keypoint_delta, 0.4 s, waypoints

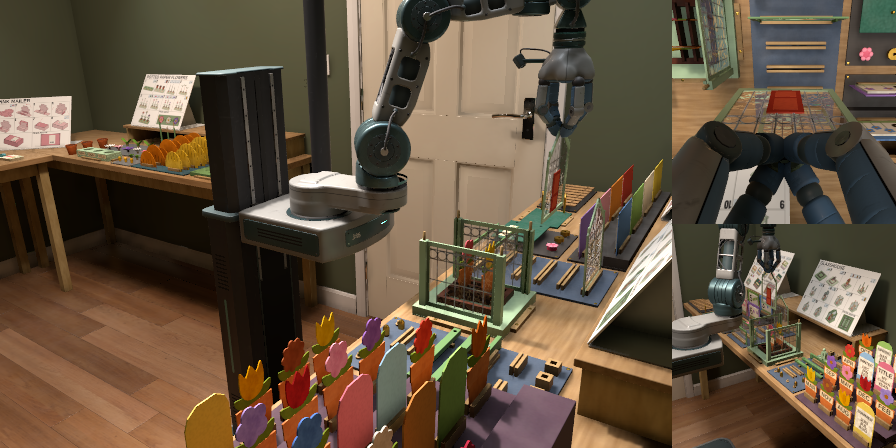R 456 211 1165, 0 100 0, 99 0 15, 3, tips 0 -11 156, 11 0 156, 0 11 156, -11 0 157. Base. Camera 552, -1 32 95, 100 4 0

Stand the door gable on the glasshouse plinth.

R354476482503501500494501499t500524484i465500472m500466473r537500470 B500500500
